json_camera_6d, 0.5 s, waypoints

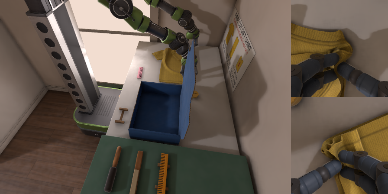R 265 -122 1016, 15 73 67, -88 -22 43, 0, tips 0 -6 141, 12 7 144, -12 7 144. L 322 -352 1212, 1 65 76, 100 -4 2, 0, tips 0 6 142, 12 -9 145, -12 -8 145. Base. Camera 730, -2 -65 -76
{"right": {"position": [0.265, -0.122, 1.016], "rotation": [-0.457, 0.651, -0.607, -0.877, -0.217, 0.428], "gripper": 0.000, "thumb": [0.000, -0.006, 0.141], "index": [0.012, 0.007, 0.144], "middle": [-0.012, 0.007, 0.144]}, "left": {"position": [0.322, -0.352, 1.212], "rotation": [-0.046, -0.762, 0.646, 0.999, -0.043, 0.021], "gripper": 0.000, "thumb": [0.000, 0.006, 0.142], "index": [0.012, -0.009, 0.145], "middle": [-0.012, -0.008, 0.145]}, "base": [0.000, 0.000, 0.000]}

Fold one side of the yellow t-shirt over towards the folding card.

{"right": {"position": [0.266, -0.121, 1.014], "rotation": [-0.458, 0.650, -0.607, -0.877, -0.218, 0.428], "gripper": 0.000, "thumb": [0.000, -0.007, 0.140], "index": [0.012, 0.008, 0.143], "middle": [-0.012, 0.008, 0.143]}, "left": {"position": [0.322, -0.352, 1.212], "rotation": [-0.047, -0.762, 0.646, 0.999, -0.043, 0.021], "gripper": 0.000, "thumb": [0.000, 0.007, 0.141], "index": [0.012, -0.008, 0.143], "middle": [-0.012, -0.008, 0.144]}, "base": [0.000, 0.000, 0.000]}
